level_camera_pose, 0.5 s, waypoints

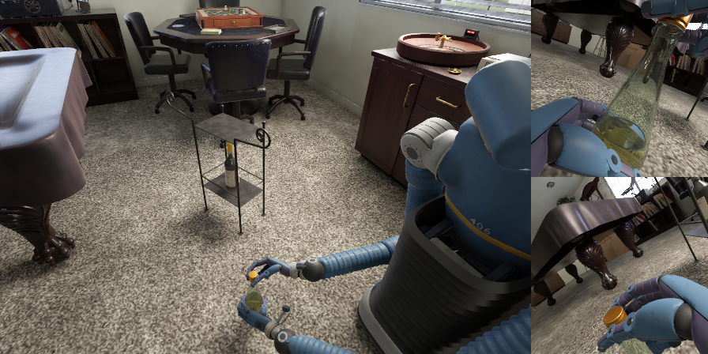R -42 988 657, -82 20 -53, -55 -6 83, 21, tips 14 29 146, 24 67 144, 5 63 145, -9 35 58. L -32 1161 680, -7 41 91, 99 12 2, 74, tips 15 -1 146, 23 -89 143, 6 -91 144, -11 -95 138. Camera 1270, 0 60 80, 100 0 0
R489747414418520447445494583021t500500500i500500500m500500500r500500500 L492790420493541591599512502074t500500500i500500500m500500500r500500500

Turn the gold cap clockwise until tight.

R490747414418521447445493583025t501497500i500503500m500504499r500499500 L492790419493541591599511503058t501465501i497529495m500516497r500508500
